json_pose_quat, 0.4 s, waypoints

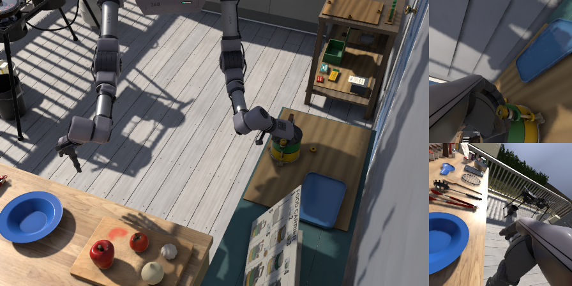R 577 -420 261, 13 -3 -99, -84 -53 -9, 96, tips 15 -12 123, 26 105 124, 5 106 125, -16 106 122, -40 102 103. L 482 396 150, -37 16 -92, -25 -97 -6, 26, tips 15 -26 124, 22 -68 125, 5 -66 125, -11 -40 65, -27 -38 59. Base. Camera 1771 -82 1500, -70 10 -71, 14 99 1
{"right": {"position": [0.577, -0.420, 0.261], "rotation": [0.017, -0.872, 0.485, -0.064], "gripper": 0.096, "thumb": [0.015, -0.012, 0.123], "index": [0.026, 0.105, 0.124], "middle": [0.005, 0.106, 0.125], "ring": [-0.016, 0.106, 0.122], "little": [-0.040, 0.102, 0.103]}, "left": {"position": [0.482, 0.396, 0.150], "rotation": [0.057, -0.971, 0.118, 0.198], "gripper": 0.026, "thumb": [0.015, -0.026, 0.124], "index": [0.022, -0.068, 0.125], "middle": [0.005, -0.066, 0.125], "ring": [-0.011, -0.040, 0.065], "little": [-0.027, -0.038, 0.059]}, "base": [0.000, 0.000, 0.000]}

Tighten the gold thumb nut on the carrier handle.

{"right": {"position": [0.576, -0.420, 0.261], "rotation": [0.017, -0.872, 0.485, -0.063]}, "left": {"position": [0.482, 0.397, 0.152], "rotation": [0.060, -0.971, 0.119, 0.198], "gripper": 0.006, "thumb": [0.016, -0.041, 0.121], "index": [0.022, -0.062, 0.124], "middle": [0.005, -0.059, 0.123], "ring": [-0.011, -0.040, 0.064], "little": [-0.027, -0.038, 0.057]}}
